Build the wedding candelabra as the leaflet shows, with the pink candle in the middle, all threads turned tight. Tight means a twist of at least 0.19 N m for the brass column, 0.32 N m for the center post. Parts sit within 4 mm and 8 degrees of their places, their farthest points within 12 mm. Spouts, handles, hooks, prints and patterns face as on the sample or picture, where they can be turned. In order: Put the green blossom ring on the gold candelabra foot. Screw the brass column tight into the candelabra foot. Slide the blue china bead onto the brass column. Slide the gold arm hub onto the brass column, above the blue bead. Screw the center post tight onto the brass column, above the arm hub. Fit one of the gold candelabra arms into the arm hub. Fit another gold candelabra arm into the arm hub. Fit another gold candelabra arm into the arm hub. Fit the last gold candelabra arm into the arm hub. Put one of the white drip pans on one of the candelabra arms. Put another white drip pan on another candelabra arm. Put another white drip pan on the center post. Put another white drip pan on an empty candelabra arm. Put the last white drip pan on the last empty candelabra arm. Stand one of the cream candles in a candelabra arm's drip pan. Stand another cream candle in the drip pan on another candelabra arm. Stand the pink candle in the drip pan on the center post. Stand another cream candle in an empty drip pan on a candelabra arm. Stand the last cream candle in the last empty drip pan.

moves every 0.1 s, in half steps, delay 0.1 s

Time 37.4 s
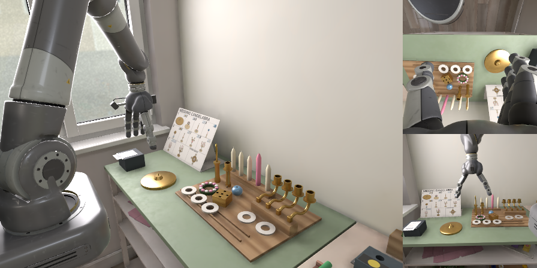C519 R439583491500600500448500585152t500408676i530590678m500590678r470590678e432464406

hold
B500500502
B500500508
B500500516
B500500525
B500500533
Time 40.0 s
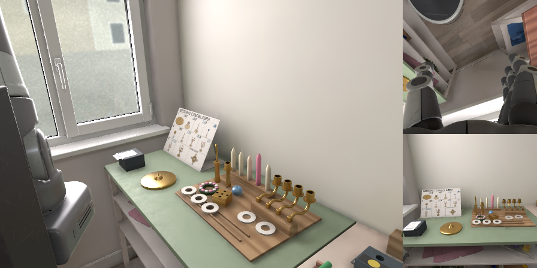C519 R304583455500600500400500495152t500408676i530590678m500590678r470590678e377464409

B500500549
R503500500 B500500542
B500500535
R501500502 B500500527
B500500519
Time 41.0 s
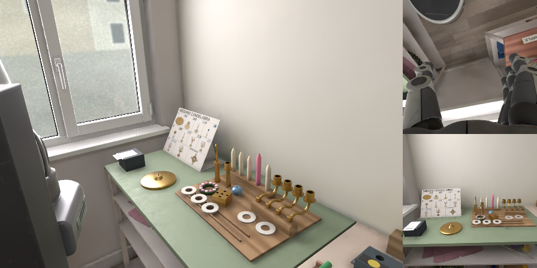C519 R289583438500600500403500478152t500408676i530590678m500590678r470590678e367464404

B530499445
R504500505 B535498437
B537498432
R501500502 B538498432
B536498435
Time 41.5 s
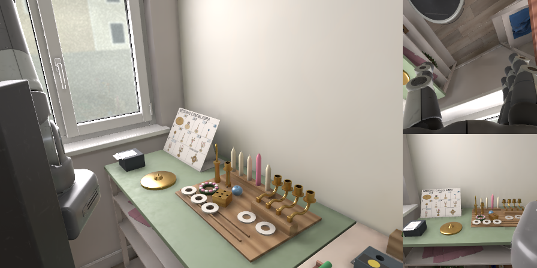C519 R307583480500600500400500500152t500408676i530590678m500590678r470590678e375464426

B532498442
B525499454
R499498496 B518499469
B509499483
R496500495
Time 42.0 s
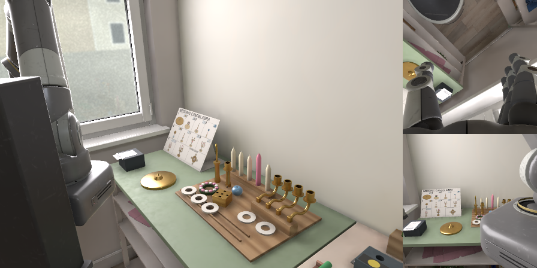C519 R328583509500600500402500518152t500408676i530590678m500590678r470590678e386464446

hold
hold
hold
hold
hold
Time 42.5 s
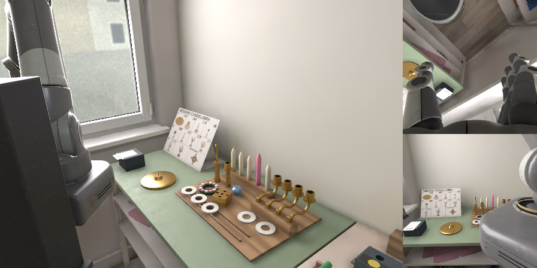C519 R328583509500600500402500518152t500408676i530590678m500590678r470590678e386464447

hold
hold
R521502500500504500500t500505500i500495500m500495500r500495500
R547502502500510500500t500512500i500488500m500488500r500488500
R576504503500514500500i500489500m500489500r500489500
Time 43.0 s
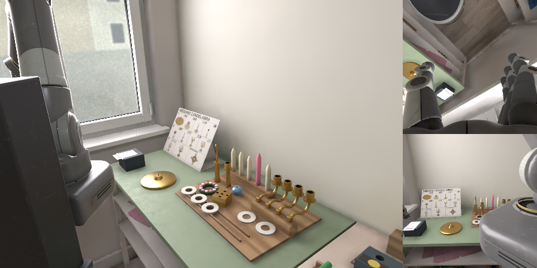C519 R331584509500600500402500520152t500411677i530586679m500586679r470586679e387464446

R598506503500518500500t500509499i500490499m500490499r500490499
R606506504500520500500t500507499i500489499m500489499r500489499
R608506502500522500500t500507500i500489500m500489500r500489500
R608508502499522498500t500507500i500488500m500488500r500488500
R609508504499520498500t500507500i500495500m500495500r500495500
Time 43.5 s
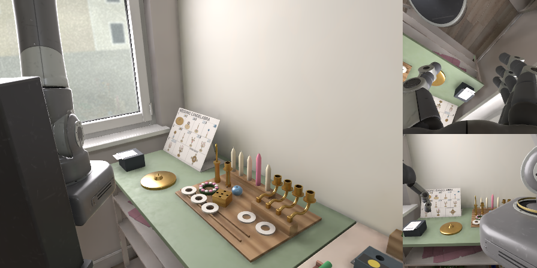C519 R358585510500600500407499538119t500425676i530568678m500568678r470568678e395460439

R609506504500520500500t500508500i500495500m500495500r500495500
R609506504500522500500t500509499i500496500m500496500r500496500
R606506504499522498500t500504500i500499500m500499500r500499500
R606508504499520498500t500506500i500494500m500494500r500494500
R606508504500520497500t500501500i500498500m500498500r500498500
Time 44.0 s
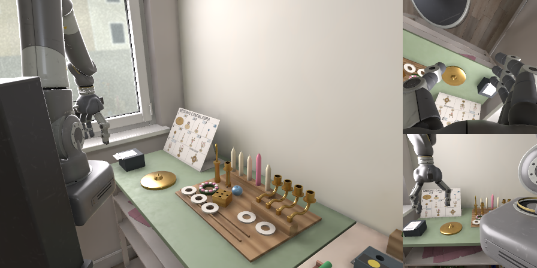C519 R388587511499600500417500556103t500434676i530561678m500561678r470561678e402458434

R608508502500522497500t500504500
R608506502500522500500t500512500i500495500m500495500r500495500
R607508505500520500500t500502500i500501500m500501500r500501500
R609508504500520497500
R608506502500522497500
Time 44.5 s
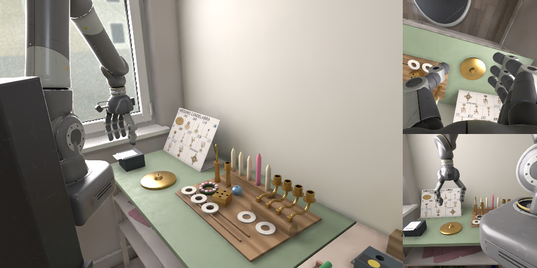C519 R417590512499600500430500571093t500441676i530557678m500557678r470557678e407459435

R606506504500522500500
R606508504500520500500
R609508504500520497500
R608506502500520497500
R606506504502520499500
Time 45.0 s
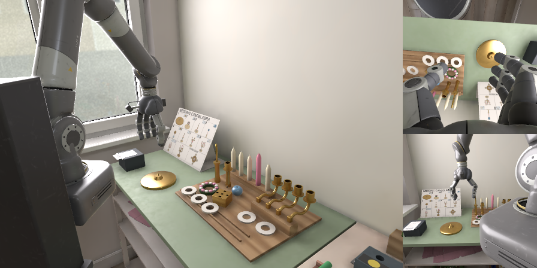C519 R447591513500600500445500584097t500439676i530559678m500559678r470559678e415461441

R607508505500522500500
R607510505499522498500
R605510505500520497500
R599514502502518499500
R588520501502518499500
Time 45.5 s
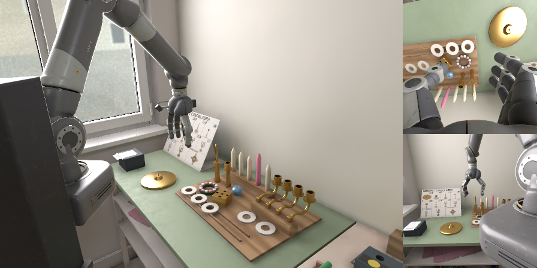C519 R477594514500600500463500593097t500439676i530559678m500559678r470559678e427467450

R562524502502512499500
R533524501502506499500
R510514499
R503504500
hold
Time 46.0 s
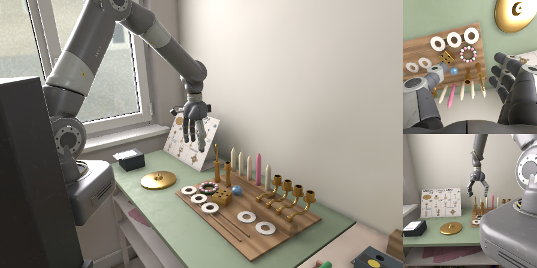C519 R488599515500600500471500596097t500439676i530559678m500559678r470559678e435473455

hold
hold
R504520502
R510546502
R518576503
R523594502500500500500
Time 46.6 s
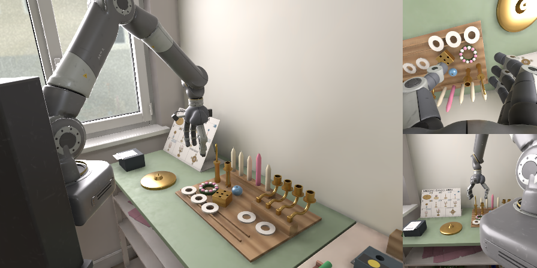C519 R490606515500600500470500596097t500439676i530559678m500559678r470559678e437475457

R523604502
R522604505
R524600503
R520592501
R514570501
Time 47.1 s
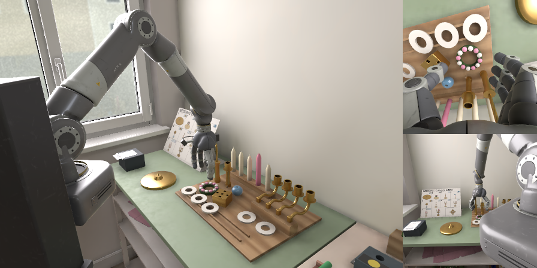C519 R496634516499600499470500596097t500439676i530559678m500559678r470559678e448490468

R510544499
R506518500
hold
R498500501
hold
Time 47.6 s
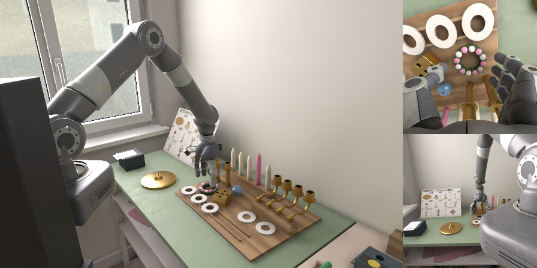C519 R498642516500600500470500596097t500439676i530559678m500559678r470559678e453497471

R500502500500498500500
R500514500e498510510
R500528500
R500536503
R500536500
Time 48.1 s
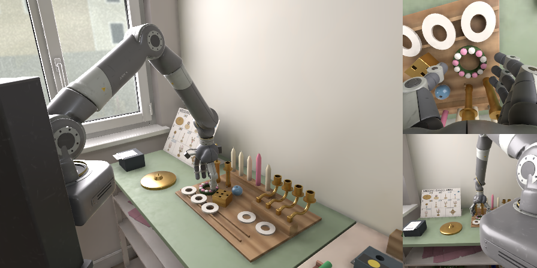C519 R498647516500600500470500595097t500439676i530559678m500559678r470559678e453500473

R502528499
R500522500
hold
R500504500
hold
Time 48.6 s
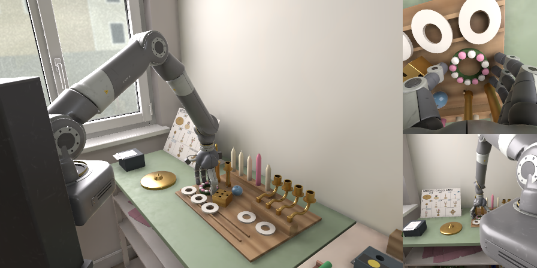C519 R498652516500600500470500595097t500439676i530559678m500559678r470559678e455504475

Rt500504500i500496500m500496500r500496500
Rt500512500i500488500m500488500r500488500
Ri500488500m500488500r500488500
Ri500488500m500488500r500488500
Rt500495500i500501500m500499500r500501500
Rt500499500i500503500m500497500r500503500
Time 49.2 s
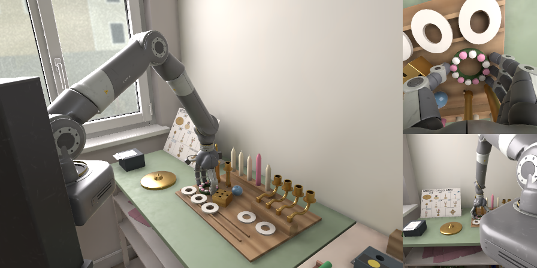C519 R498652516500600500470500595083t500446676i530547678m500552678r470547678e455504475

Rt500504500i500501500m500496500r500503500
Rt500508500i500497500r500497500
hold
Rt500508499i500495500m500492500r500494500
Rt500508499m500490500
